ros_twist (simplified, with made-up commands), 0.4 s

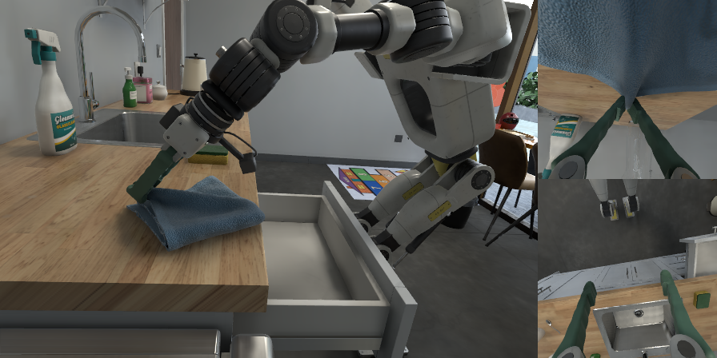R 433 6 1194, 0 0 -100, 0 100 0, 124. L 826 663 947, 63 -14 -77, 21 98 -1, 3. Camera 677 1175 1164, -10 -93 -34, -99 8 8

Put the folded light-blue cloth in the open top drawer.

right_twist: {linear: {x: 0.000, y: 0.000, z: 0.000}, angular: {x: 0.00, y: 0.00, z: 0.00}}
right_gripper: {position: 0.124}
left_twist: {linear: {x: 0.020, y: -0.005, z: 0.003}, angular: {x: 0.00, y: 0.00, z: 0.01}}
left_gripper: {position: 0.025}
